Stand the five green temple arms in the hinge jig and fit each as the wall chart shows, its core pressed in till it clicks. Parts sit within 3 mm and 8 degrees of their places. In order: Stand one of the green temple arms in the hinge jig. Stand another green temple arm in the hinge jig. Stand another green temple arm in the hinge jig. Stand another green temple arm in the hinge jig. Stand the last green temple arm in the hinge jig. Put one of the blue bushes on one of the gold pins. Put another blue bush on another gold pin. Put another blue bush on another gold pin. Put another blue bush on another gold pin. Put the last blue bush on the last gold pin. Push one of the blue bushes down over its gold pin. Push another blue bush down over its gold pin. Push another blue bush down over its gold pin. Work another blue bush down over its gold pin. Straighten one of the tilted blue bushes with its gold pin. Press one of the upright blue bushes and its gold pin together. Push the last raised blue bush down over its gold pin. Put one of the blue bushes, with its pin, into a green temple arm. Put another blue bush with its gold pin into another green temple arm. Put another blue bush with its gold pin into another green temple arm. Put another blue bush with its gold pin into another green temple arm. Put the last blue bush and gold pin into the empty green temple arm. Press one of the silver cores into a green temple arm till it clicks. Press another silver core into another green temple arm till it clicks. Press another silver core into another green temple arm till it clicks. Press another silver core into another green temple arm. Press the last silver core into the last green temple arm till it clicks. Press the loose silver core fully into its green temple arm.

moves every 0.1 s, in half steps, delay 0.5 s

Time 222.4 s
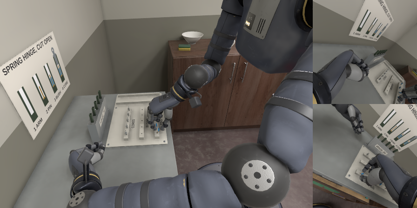C536 R499616377492600500400492495004t515533625i516560625m507543574r490540566l479539560e557596450 L455608349530534589595500468000t514461623i521452625m504451625r488449622l472447610e537567296

R496500500t500506499i500497500
Rt500507499i500496500
Ri500496500
Rt500504500i500496500
Rt500503500i500495500
Rt500501499i500498499
Rt501503498i501496498m500500498r500501498l500501498
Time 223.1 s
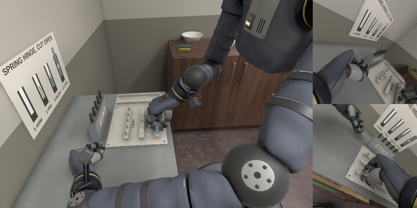C536 R498616378492600500400492495000t515537624i516558625m507543574r490540566l479539560e557596450 L455608349530534589595500468000t514461623i521452625m504451625r488449622l472447610e537567296

Rt501505498i501496498m500500497r500500497
Rt501506499i501495499m500500497r500500497l501500497
Rm500500497r500500497l500500498
hold
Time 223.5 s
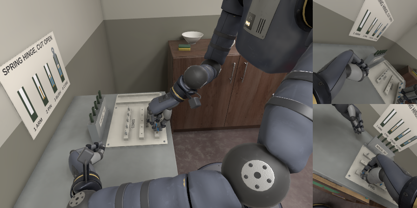C536 R498616378492600500400492495000t515539624i516555626m507543574r490540566l479539560e557596450 L455608349530534589595500468000t514461623i521452625m504451625r488449622l472447610e537567296

hold
Rm500500499r500501499l501501499
R498500500
R496500498
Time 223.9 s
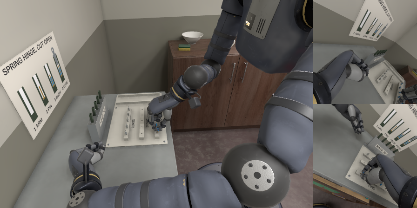C536 R498616377492600500400492495000t515540624i516555626m507544569r490540561l478540556e557596450 L455608349530534589595500468000t514461623i521451625m504451625r488449622l472447610e537567296

R494500498
hold
R496500498
Li501498500
hold
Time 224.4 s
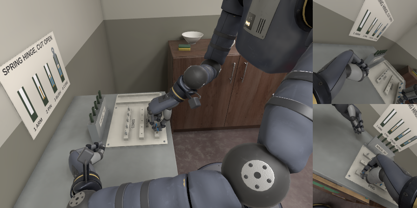C536 R498616377492600500400492494000t515540624i516555626m507544569r490541561l479541555e556596450 L455608349530534589595500468000t514461623i521451625m504451625r488449622l472447610e537567296

hold
hold
hold
R502500502498500506500t501506498i501493498
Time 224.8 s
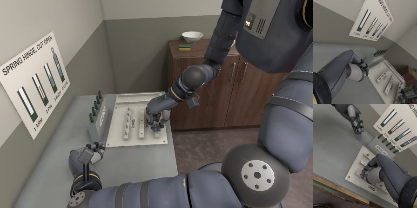C536 R497616377492600500400492494000t515540624i516555626m507544569r490541561l479541555e556596450 L455608349530534589595500468000t514461623i522452625m504451625r488449622l472447610e537567296

R504500502499500510500t502511496i502489496m500500499r500500499l500500499
R504500500499500512500t502515495i502485494m500500497r500501498l500500498
R502500500499500510500r500500497
R502500500500500506500t502514495m500500497r499501497l500501498
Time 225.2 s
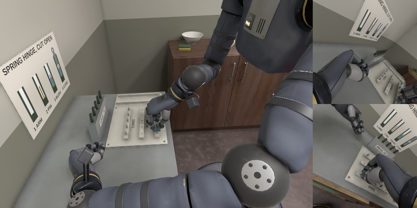C536 R497616377492600500400492495000t515540624i516555626m507544569r490541561l479541555e556596450 L455608349530534589595500468000t514461623i522452625m504451625r488449622l472447610e537567296

R500500500m500501497l500501498
hold
hold
hold
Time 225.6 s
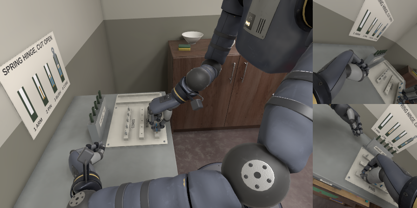C536 R497616377484599499401484495000t515541624i516554626m507544566r490542559l479541554e558596452 L455608349530534589595500468000t514461623i522452625m504451625r488449622l472447610e537567296

R500502500
R500504500m500500499r500501499l500500499
R500506500 Li500498500
R500506502
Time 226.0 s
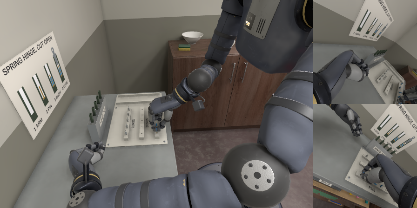C536 R497616377483599499402483495000t515541624i516554626m507545563r490542557l478542552e558596452 L455608349530534589595500468000t514461623i522452625m504451625r488449622l472447610e537567296

R500506502
hold
hold
hold
